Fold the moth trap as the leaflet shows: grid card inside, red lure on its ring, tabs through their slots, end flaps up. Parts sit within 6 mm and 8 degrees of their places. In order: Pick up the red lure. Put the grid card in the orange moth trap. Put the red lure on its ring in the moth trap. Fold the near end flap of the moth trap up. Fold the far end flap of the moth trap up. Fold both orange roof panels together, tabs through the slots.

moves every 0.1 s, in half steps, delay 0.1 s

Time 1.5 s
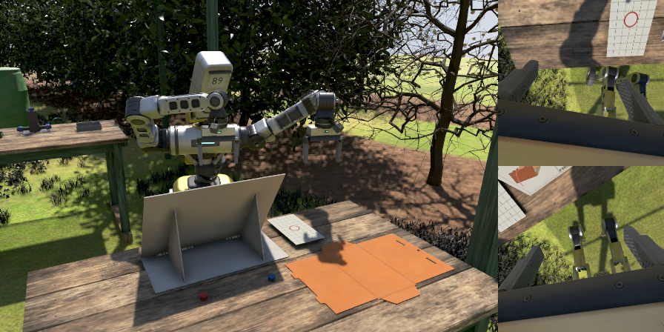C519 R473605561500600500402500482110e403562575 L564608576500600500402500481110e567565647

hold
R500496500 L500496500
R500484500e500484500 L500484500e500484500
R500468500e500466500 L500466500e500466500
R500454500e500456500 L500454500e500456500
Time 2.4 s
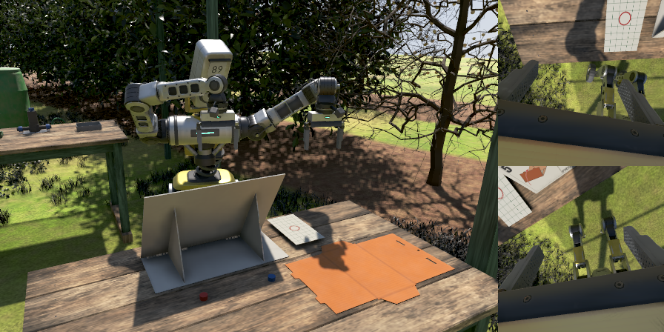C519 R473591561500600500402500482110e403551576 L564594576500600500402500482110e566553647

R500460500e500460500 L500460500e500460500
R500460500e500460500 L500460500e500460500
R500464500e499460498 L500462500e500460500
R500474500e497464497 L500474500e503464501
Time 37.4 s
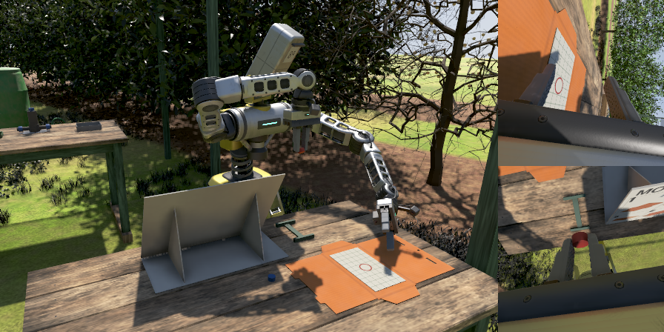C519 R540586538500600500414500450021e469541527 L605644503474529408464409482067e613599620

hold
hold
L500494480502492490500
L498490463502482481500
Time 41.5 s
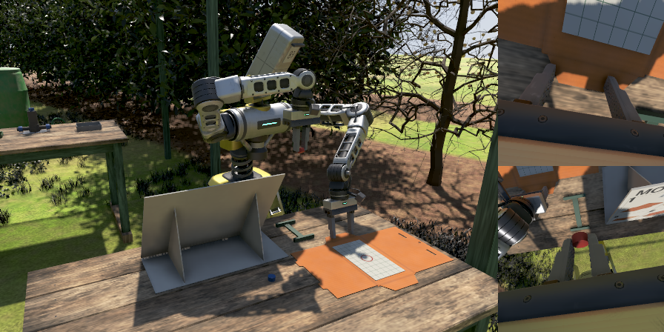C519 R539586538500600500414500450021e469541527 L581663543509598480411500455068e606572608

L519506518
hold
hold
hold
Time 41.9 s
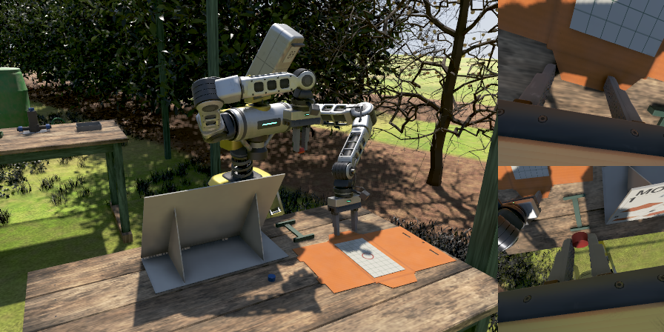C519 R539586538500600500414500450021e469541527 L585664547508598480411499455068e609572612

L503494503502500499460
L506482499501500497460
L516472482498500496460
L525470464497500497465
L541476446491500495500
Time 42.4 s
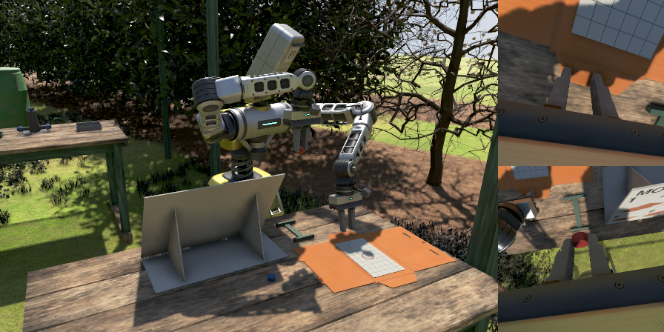C519 R540586538500600500414500450021e469541527 L586660546510598480411500455028e610570613

L550484433489500494500e488510484
L554492427489500494500e484518479
L555496424489500494500e479526474
L554500427489500494500e477530473
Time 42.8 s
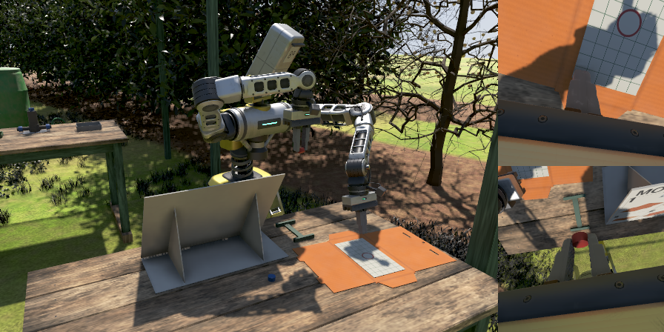C519 R540586538500600500414500450021e469541527 L597656533513596474411500455000e607573610

L551504430489500494500
L545508440489500496500
L536512450489500496500
L527516463
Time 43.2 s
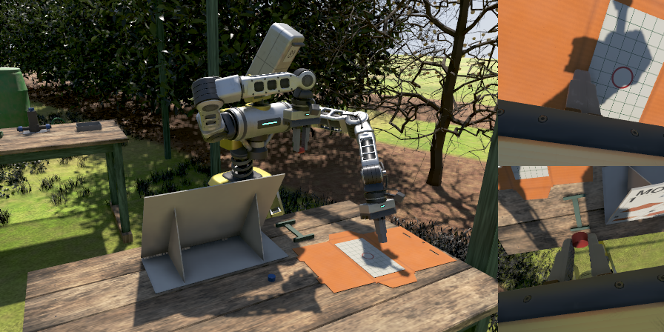C519 R540586538500600500414500450021e469541527 L608657518517593467411500455000e602581604

L518520476
L508520488
L502518495
L501516497
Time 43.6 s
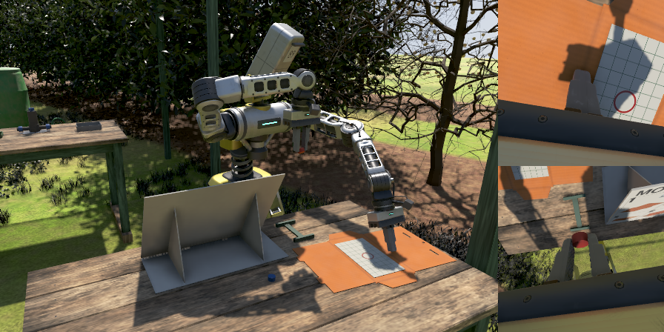C519 R540586538500600500414500450021e469541527 L613661512518592464411500455000e597587600

L502514499
L504510505
L511508510
L523508520
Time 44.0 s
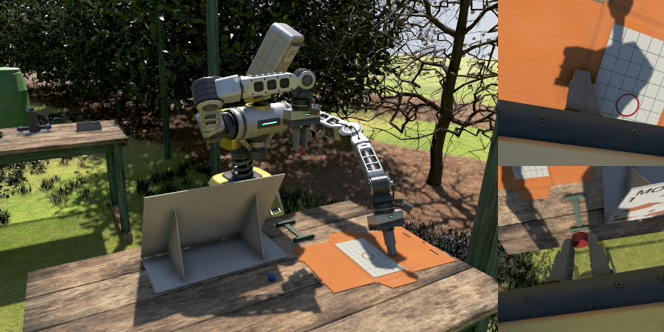C519 R539586538500600500414500450021e469541527 L613663512518591463411500455000e596589600

L530508528
L537508532
L538508535e532488527
L542508538e532486527
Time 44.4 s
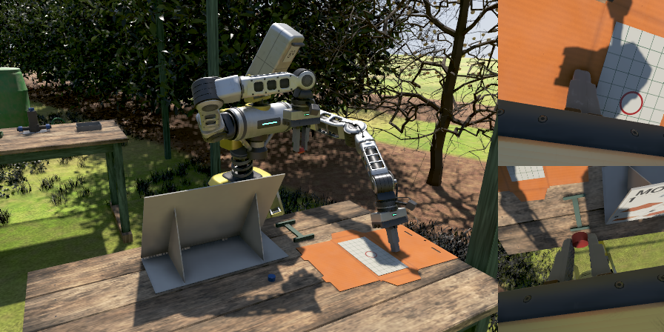C519 R539586538500600500414500450021e469541527 L618663517518591463411499455000e602588604

L543508540
L543508540502500499500
L544508537
L542508538
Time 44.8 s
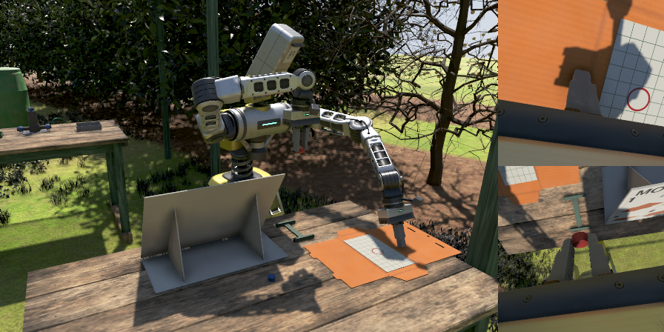C519 R539586538500600500414500450021e469541527 L626663524518591463411500455000e609585611

L543508540
L542508538
L539508537
L536508534e517496523
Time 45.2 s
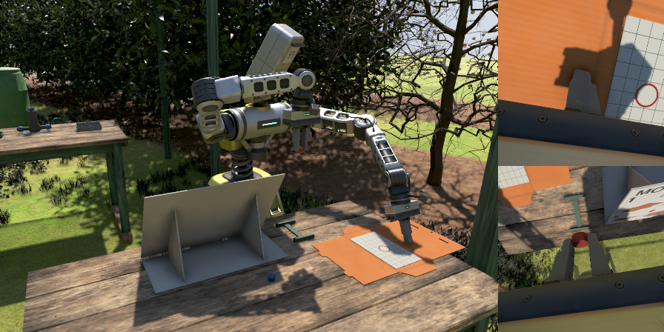C519 R539586538500600500414500450021e469541527 L634663531518591463411500455000e614585617

L535508532
L528508527
L521508521
L513508514
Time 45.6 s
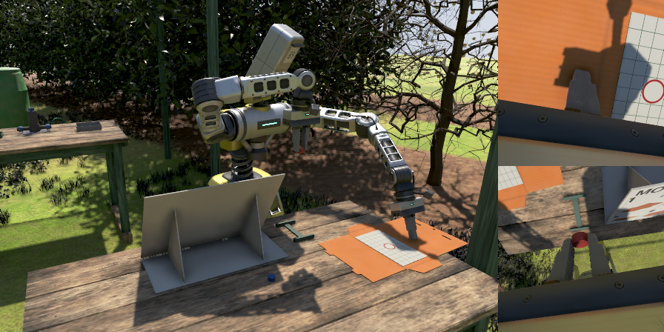C519 R539586538500600500414500450021e469542527 L640663537518591463411499455000e617584622

hold
hold
hold
L504496505
L501484506
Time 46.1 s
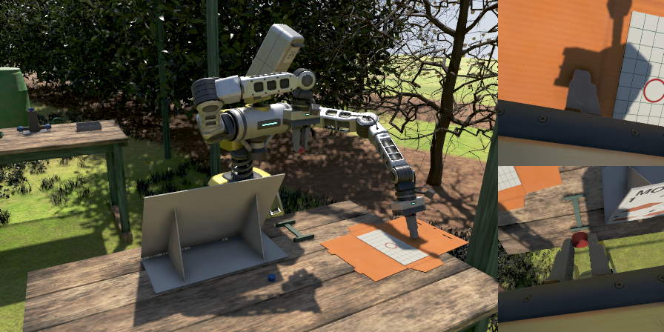C519 R539586538500600500414500450021e469542527 L641663539518591463410500455000e618584623

L480472509
L454472515503500501500
L431482523506500504500e504460509
L418490527508500503500
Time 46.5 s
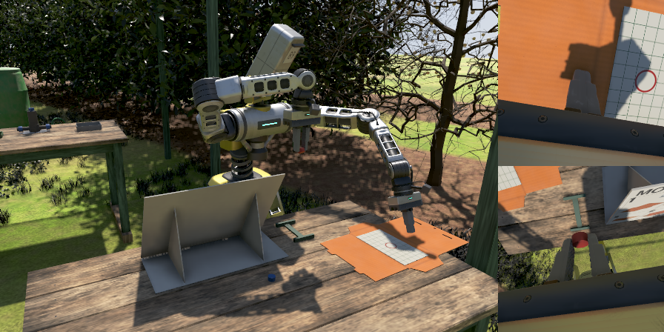C519 R540586538500600500414500450021e469542527 L637658541518592464411500455000e619579626

L414496529508500503500
L416504528508500503500
L426508525506500504500
L437510520506500504500
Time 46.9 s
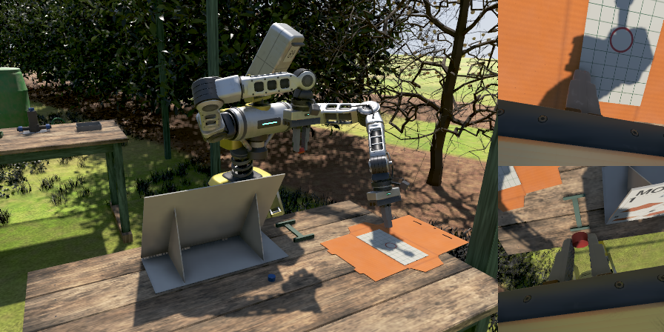C519 R539586538500600500414500450021e469541527 L619657546516594470411501455000e619573627

L454514515e492496488
L469518510e493498490
L483520506501500502500
L496518500
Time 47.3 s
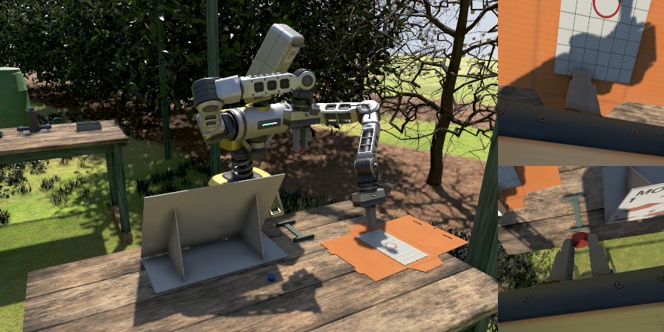C519 R539586538500600500413500450021e469542527 L608660550515595472411500455000e618572625

L502516499
L503514501e503516501
L504510505e506516508
L509510514e511516519
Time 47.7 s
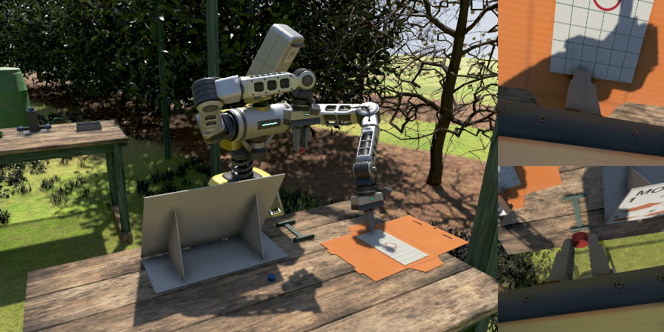C519 R539586538500600500414500450021e469541527 L607663550514595472411500455000e618574624

L515510528e516510526
L518510540
L515510546
L509510553
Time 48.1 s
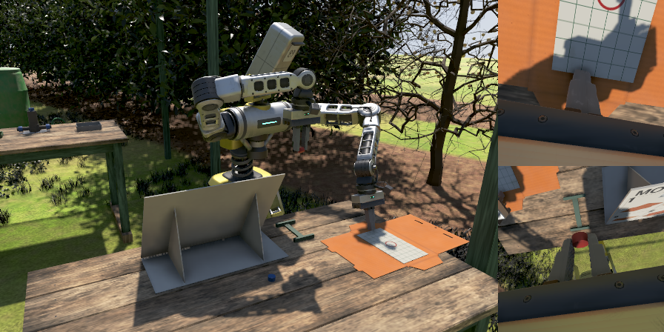C519 R539585538500600500414500450021e469540527 L609663554514595471411499455000e621575629

L504510560504500500500
L496510563507500501500e516508543
L488510565508500503500e516516550
L482510566509500505500e513508542
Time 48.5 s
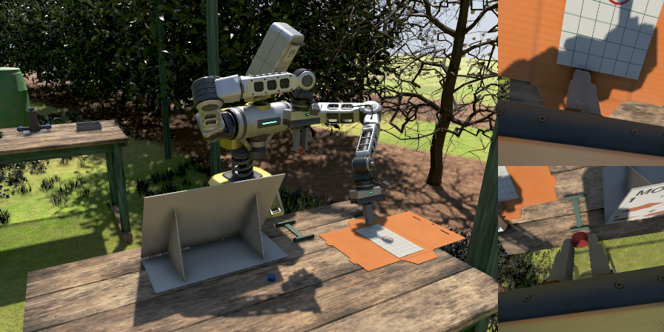C519 R539586538500600500413500450021e469541527 L610663565514595472411500455000e624575638

L477510564511500504500e510504535
L472510564511498504500e507500530
L472510564511498504500e506498528
L474510563509500505500
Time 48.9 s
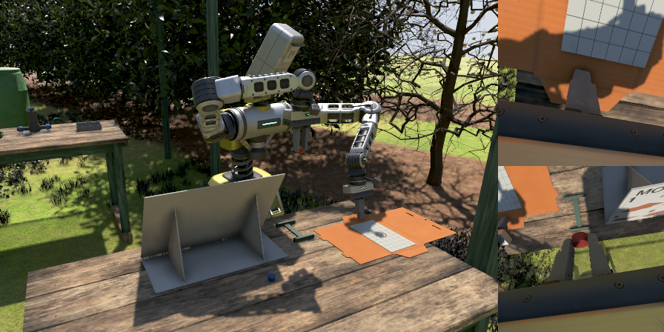C519 R539586538500600500414500450021e469541527 L605663577512597477411500455000e626576647

L471510562509500505500e505514535
L472510559511500504500e505522535
L474510558511500504500
L475510556509500505500
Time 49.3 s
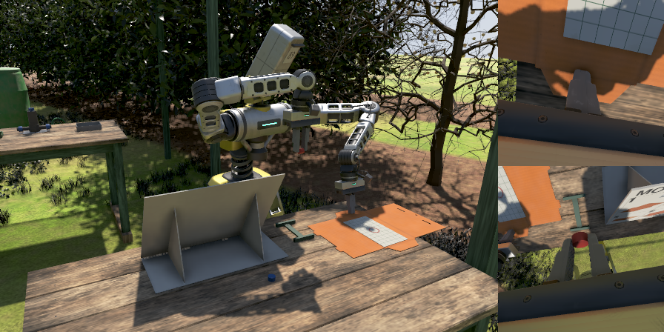C519 R539586538500600500413500450021e469542527 L599663589510598481411500455000e627577655

L479510549509500505500
L482510541508500503500
L485510534508500503500
L488508527
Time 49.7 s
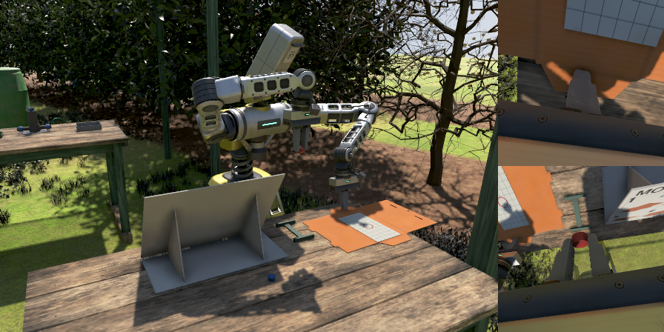C519 R539586538500600500414500450021e469541527 L595663598508599485411500455000e627578660

L491500519
L496488511
L499472503
L500464500
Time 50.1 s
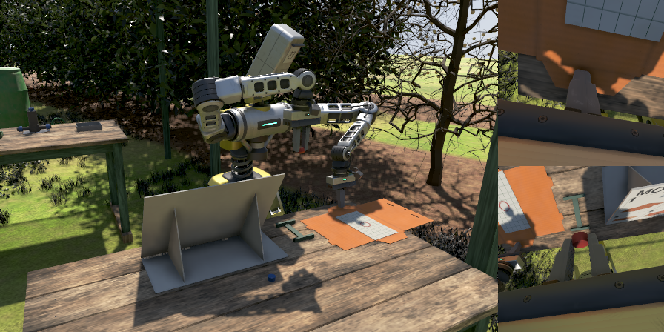C519 R540586538500600500414500450021e469542527 L593663602507599487411500455000e627578662

L500474500
hold
hold
hold
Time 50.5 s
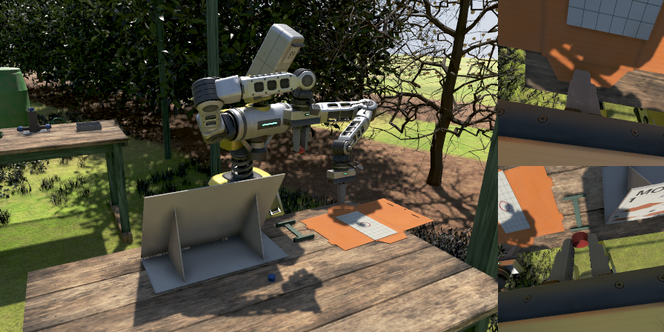C519 R540586538500600500414500450021e469541527 L593657602507599487411500455000e627576664

L505494469503512501540
L511486438504524500540e497478442
L516486415504534500540e493478428
L516492407506540499540e489486419
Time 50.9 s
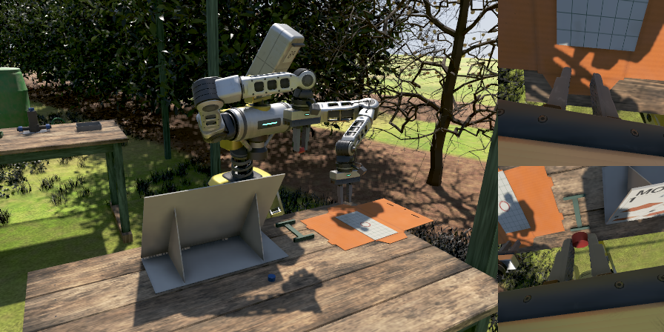C519 R540586538500600500414500450021e469541527 L595655593505599489406501466040e627574658

L517496404506544499539e484494417
L516498402506546499500
L517502404506544499500
L517502404506544499500
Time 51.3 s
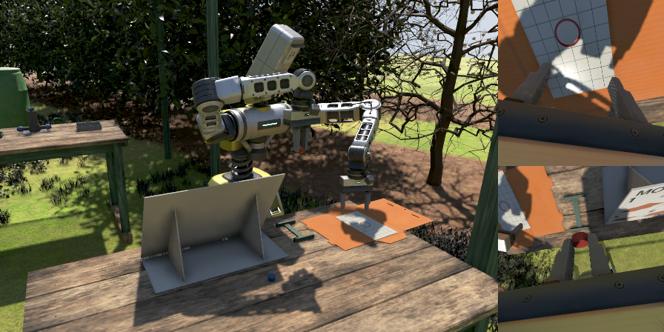C519 R540586538500600500414500450021e469542528 L599655572502600493400502499079e624572639

L518504406506544499500
L518506410504542500500
L518510419504538500500e457520430
L516512431504532498500
